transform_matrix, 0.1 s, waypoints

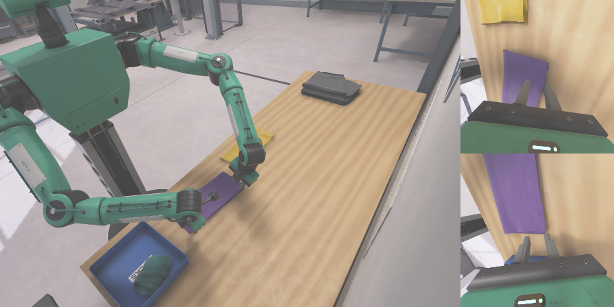R 612 -49 871, -37 9 -92, 92 -8 -38, 30. L 640 199 870, -38 -2 -93, 92 -9 -38, 30. Base. Camera 1109 -301 1646, -52 53 -67, 77 63 -10
right matrix: 0.112 0.922 -0.370 0.612 0.992 -0.083 0.093 -0.049 0.055 -0.378 -0.924 0.871; gripper: 0.030
left matrix: 0.074 0.923 -0.378 0.640 0.996 -0.087 -0.018 0.199 -0.049 -0.376 -0.925 0.870; gripper: 0.030
base: 0.000 0.000 0.000

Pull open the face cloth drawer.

right matrix: 0.104 0.966 -0.238 0.617 0.993 -0.088 0.077 -0.048 0.053 -0.244 -0.968 0.899
left matrix: 0.081 0.968 -0.238 0.641 0.996 -0.090 -0.027 0.199 -0.048 -0.235 -0.971 0.899
